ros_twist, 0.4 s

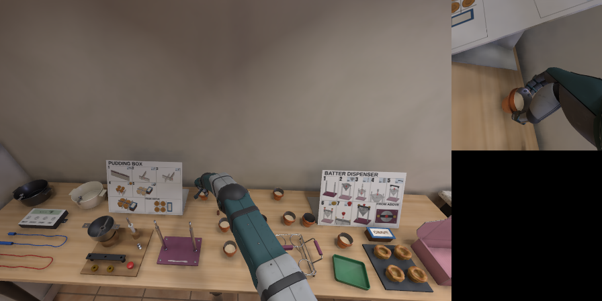R 798 157 67, 10 -19 -98, 89 46 0, 50, tips 16 13 125, 21 78 125, 4 77 125. Base. Head -10 37. Camera 26 158 947, 78 -14 -60, -17 -99 0

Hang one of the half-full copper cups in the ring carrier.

twist: {linear: {x: -0.117, y: -0.086, z: 0.150}, angular: {x: 0.01, y: 0.01, z: -0.09}}
gripper: {position: 0.034}
thumb: {thumb_x: -0.002, thumb_y: 0.006, thumb_z: -0.001}
index: {index_x: 0.000, index_y: -0.007, index_z: 0.000}
middle: {middle_x: 0.000, middle_y: -0.010, middle_z: -0.002}
cmd_vel: {linear: {x: 0.000, y: 0.000}, angular: {z: 0.000}}
head: {pan: 0.00, tilt: 0.00}
